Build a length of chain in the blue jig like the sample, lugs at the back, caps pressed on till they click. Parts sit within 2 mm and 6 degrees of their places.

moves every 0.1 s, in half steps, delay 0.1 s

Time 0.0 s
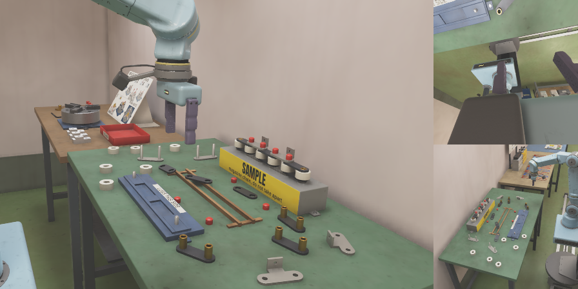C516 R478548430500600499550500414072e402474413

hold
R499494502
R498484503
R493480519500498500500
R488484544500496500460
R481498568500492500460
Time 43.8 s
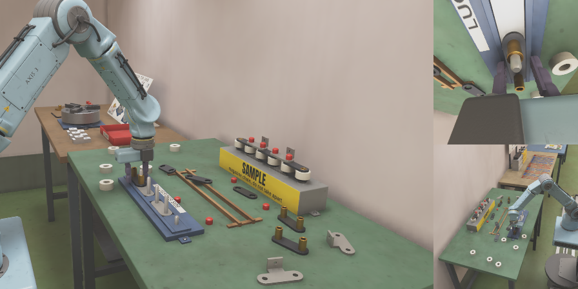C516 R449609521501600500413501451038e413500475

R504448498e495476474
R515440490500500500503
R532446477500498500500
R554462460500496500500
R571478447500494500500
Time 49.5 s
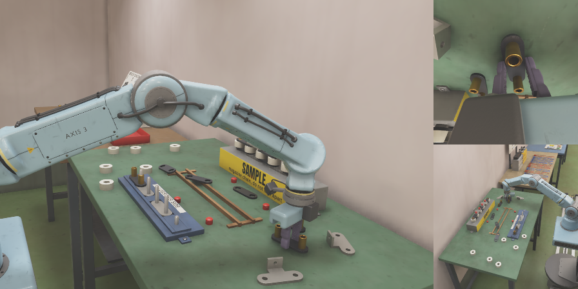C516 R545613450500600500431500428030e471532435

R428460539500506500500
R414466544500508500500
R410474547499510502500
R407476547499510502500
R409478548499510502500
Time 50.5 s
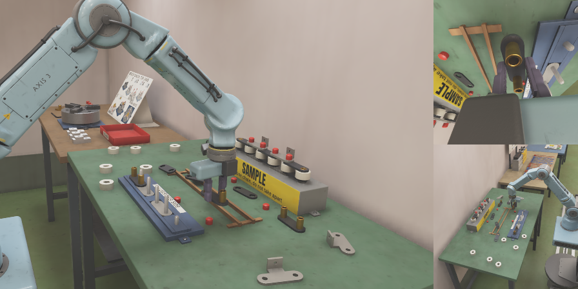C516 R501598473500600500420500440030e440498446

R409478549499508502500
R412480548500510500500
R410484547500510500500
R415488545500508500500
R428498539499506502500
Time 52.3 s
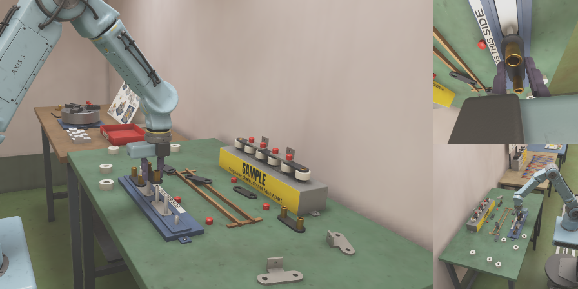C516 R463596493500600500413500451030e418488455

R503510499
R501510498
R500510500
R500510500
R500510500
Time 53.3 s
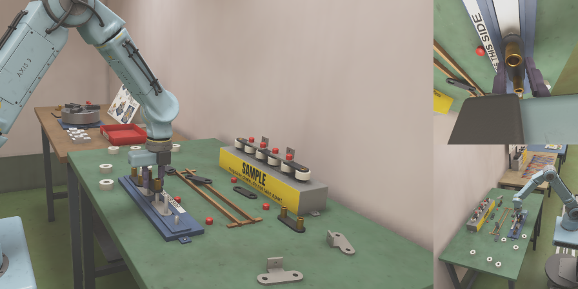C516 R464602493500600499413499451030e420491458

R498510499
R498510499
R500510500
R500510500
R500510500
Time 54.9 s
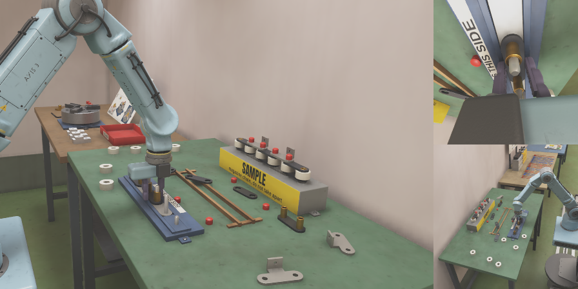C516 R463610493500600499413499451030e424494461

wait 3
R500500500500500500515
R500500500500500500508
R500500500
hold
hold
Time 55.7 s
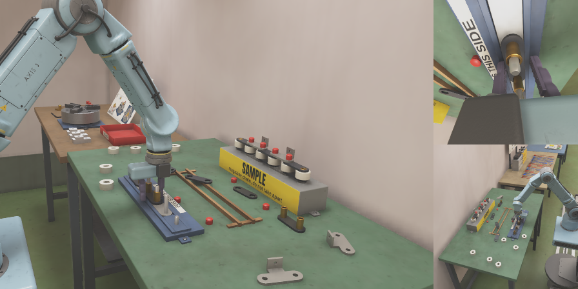C516 R464610493500600499413499451038e424495461

R503500502
R505496503
R503486502
R501468498
R501450498500498500500
R508442498500492500503
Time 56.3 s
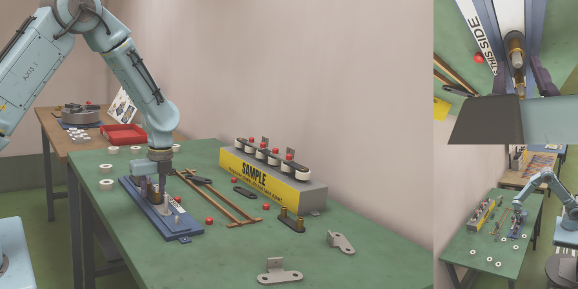C516 R464606493500600499413499451038e423493460

R522452494500482500500
R531468490500472500500
R533482491500468500500
R532488493500464500500
R533492491500462500500
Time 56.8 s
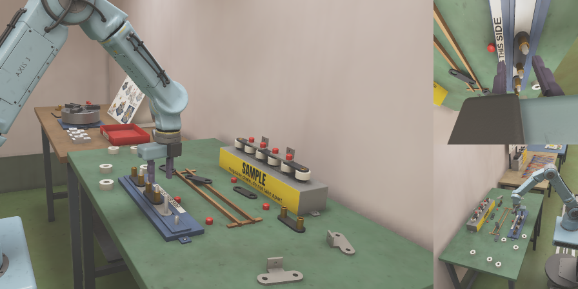C516 R470595491500600499424499435041e422490453

R533494491500462500500
R533496491500464500500
R531498490500464500500
R534498490500464500500
R532498493500464500500
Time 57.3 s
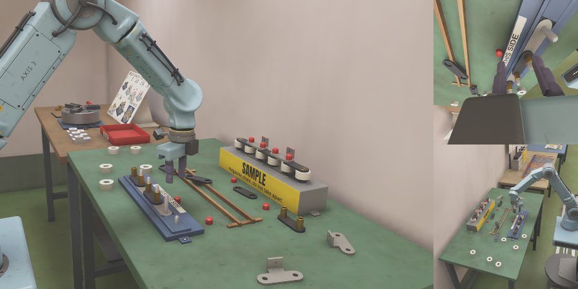C516 R479594489500600499452499413041e428491450

R533500491500464500500
R531500490501464498500
R531500490501462498500
R533500491500462500500
R534502490500464500500
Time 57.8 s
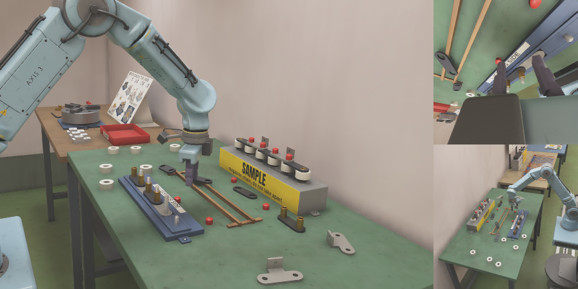C516 R488593487500600499485499401041e435494447

R533500491500464500500
R530500492500464500500
R533502491500464500500
R534500490501464498500
R531500490500464500500
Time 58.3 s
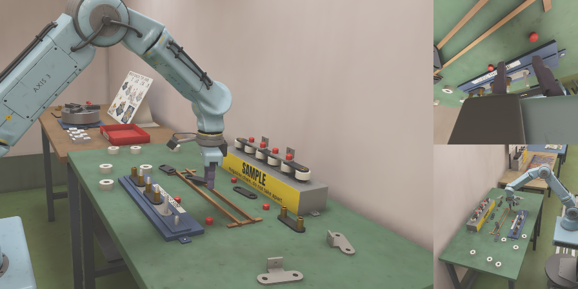C516 R497594484500600499520499402041e441498444

R533500491500462500500
R533502491500464500500
R531502490500464500500
R531500490500464500500
R533500491501462498500
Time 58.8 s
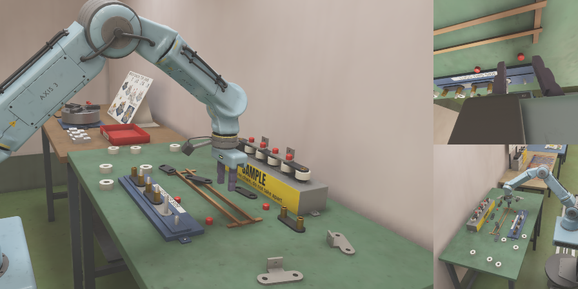C516 R506594482499600499553499415041e448502440

R533500491501464498500
R533500491500464500500
R531502490500464500500
R534502490500464500500
R534500490500464500500e526524483
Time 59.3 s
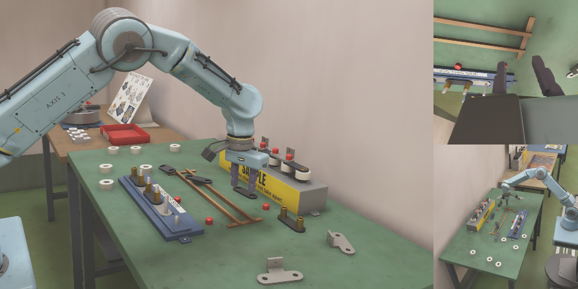C516 R515594479500600499579500439041e454507437

R533500491500464500500
R531500490500464500500
R533502491501462498500
R533502491500464500500
R534500490500464500500
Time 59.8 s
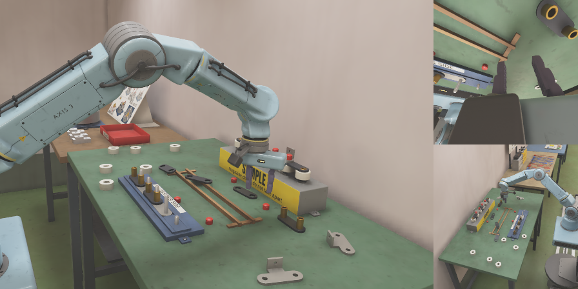C516 R524594477500600499595500470041e460514434

R531502490500464500500
R531502490500462500500
R532504493500464500500
R533504491501464498500
R531504490501464498500
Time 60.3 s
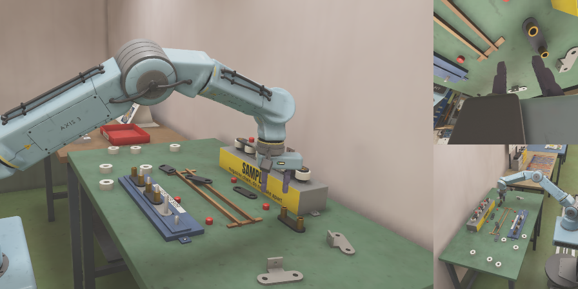C516 R532595474499600499600501505041e466522433

R532506489500464500500
R534510490500464500500
R534514490500466500500
R531518490500472500500
R526532495500482500500
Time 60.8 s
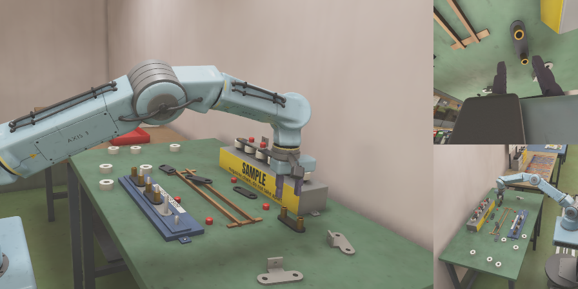C516 R541597471500600499592501538041e471531434

R518538497500490500500
R508532498
R501520498
R500508500
hold
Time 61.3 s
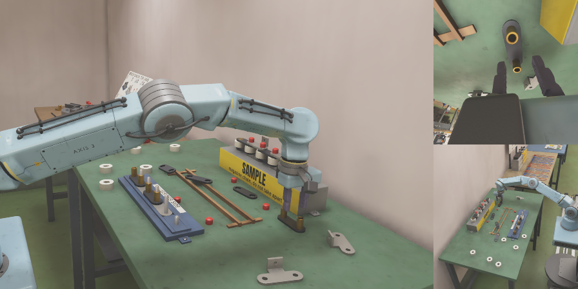C516 R545605470499600499588501547041e474539435

R500500500
hold
hold
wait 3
R499512502
R499524502
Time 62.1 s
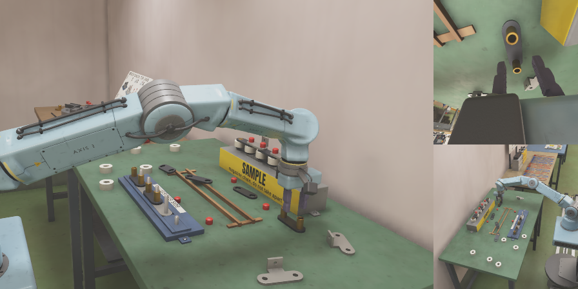C516 R545605470499600499588501547041e474539435

R498538503501498498500
R498542503
R499534502
R502524501
R500510500
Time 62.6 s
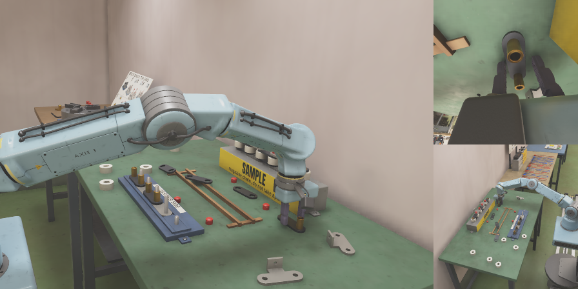C516 R545615471500600500588500548041e475542434

R500504500
hold
R500502500502500501460
hold
hold
hold
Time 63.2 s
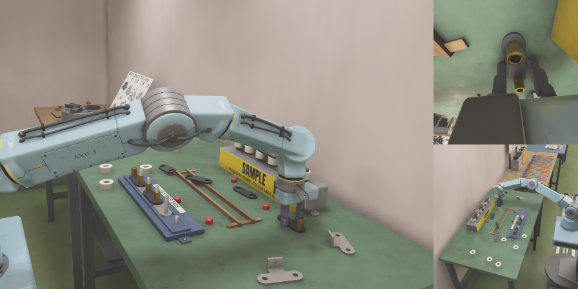C516 R545615471500600500588500548030e475542434

hold
hold
hold
hold
R498490499
R491476499
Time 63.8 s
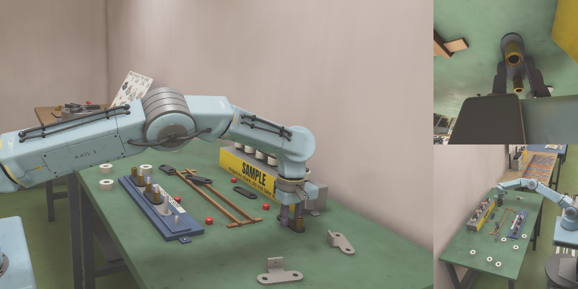C516 R545615471500600500588500548030e475542434

R470460496
R443450494
R422454491e462404459
R411464489e455408458
R402470489e450412463
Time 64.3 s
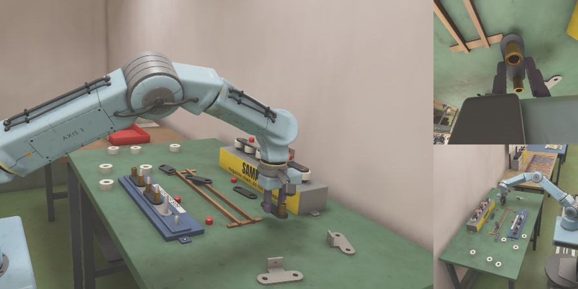C516 R531605469500600501588500548030e469526428

R397470490500498500500e446418470
R393472488
R391472487
R396472488499500502500
R394472487
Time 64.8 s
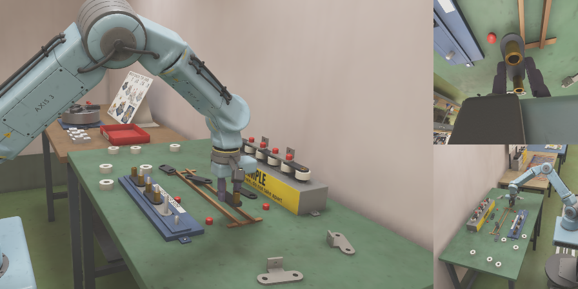C516 R503597466500600501588499548030e453503420

R396476488
R400482488500498500500
R413490490
R428500492
R454512496
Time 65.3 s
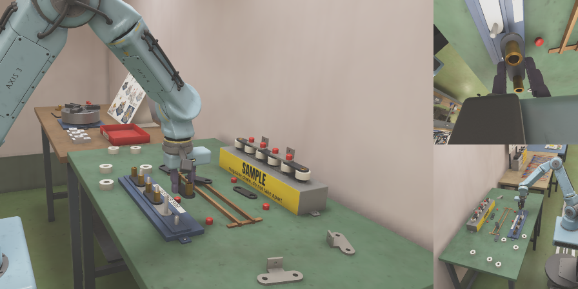C516 R477593463500600501587499549030e436488417

R479516497
R496512500
hold
hold
hold
hold
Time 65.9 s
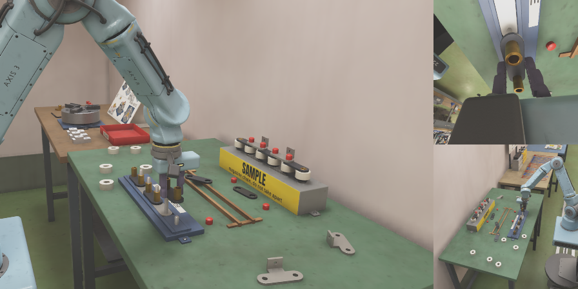C516 R472595462500600501587500549030e433487418

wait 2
R498500499
R498504499
R501508498
R501510498
R498510499
R498510499
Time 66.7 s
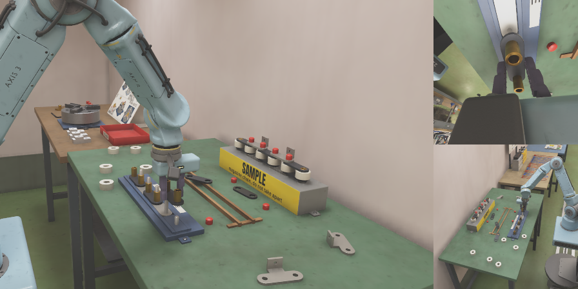C516 R472597462500600501587500549030e434488418

R500512500
R500512500
R500510500
R500508500
R500510500
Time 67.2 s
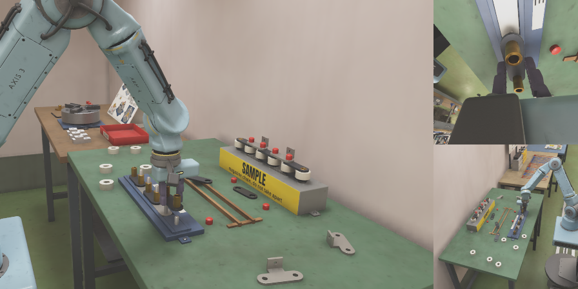C516 R472600462500600500587500549030e436489419

R500510500
R500510500
R500510500
R500510500
R500510500
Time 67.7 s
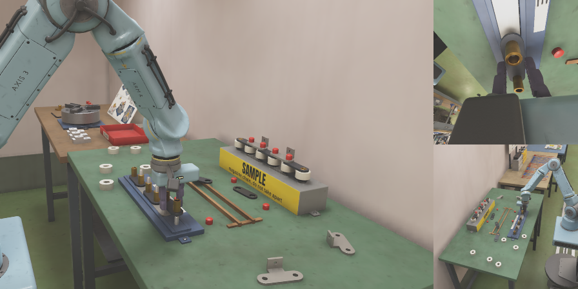C516 R472603462500600500587500549030e438490420

R500510500
R500510500
R500510500
R500510500
R500512500
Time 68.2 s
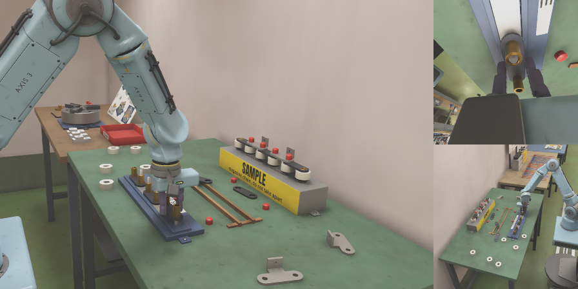C516 R472606462500600500587500549030e440492421

R500510500
R500508500
R500508500
R500508500
hold
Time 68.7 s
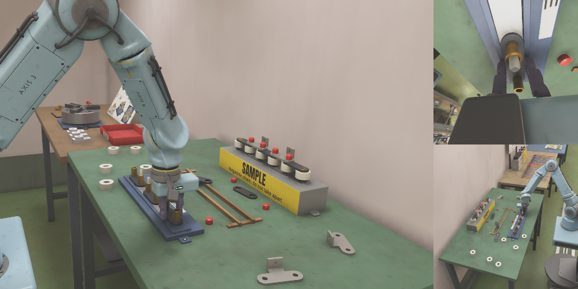C516 R472609462500600500587500549030e442493422

hold
R501502498500500500514
R501502498500500500508
hold
R500502500
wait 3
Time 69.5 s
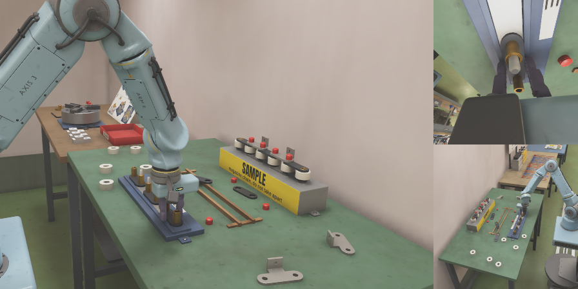C516 R472610462500600501587499549033e442493422

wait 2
R498502499
R495500497
R495492497
R497480498
R500460500
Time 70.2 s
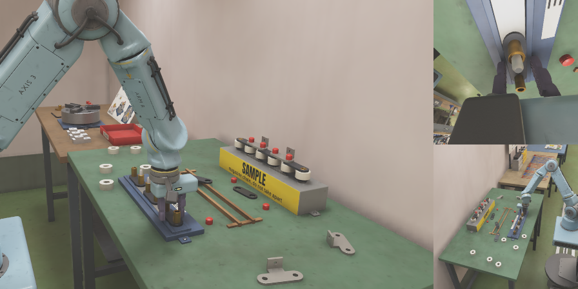C516 R471609462500600501587500549038e441493422

R500444504500500500513
R492446521
R484454544
R476466569
R470480587e500504539
